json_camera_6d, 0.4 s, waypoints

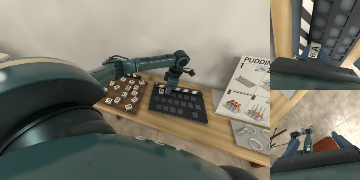R 409 246 128, 0 67 74, 71 52 -47, 110. L 199 -1 627, -2 67 75, -28 71 -64, 33. Base. Head 45 47. Camera 507, 0 -68 -74
{"right": {"position": [0.409, 0.246, 0.128], "rotation": [0.705, -0.522, 0.480, 0.709, 0.523, -0.473], "gripper": 0.110}, "left": {"position": [0.199, -0.001, 0.627], "rotation": [0.960, 0.223, -0.171, -0.280, 0.712, -0.644], "gripper": 0.033}, "base": [0.000, 0.000, 0.000], "head": [0.782, 0.826]}

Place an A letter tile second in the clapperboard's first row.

{"right": {"position": [0.409, 0.247, 0.127], "rotation": [0.706, -0.521, 0.480, 0.708, 0.520, -0.478], "gripper": 0.110}, "left": {"position": [0.199, 0.009, 0.638], "rotation": [0.960, 0.222, -0.172, -0.280, 0.712, -0.644], "gripper": 0.028}, "base": [0.000, 0.000, 0.000], "head": [0.782, 0.826]}
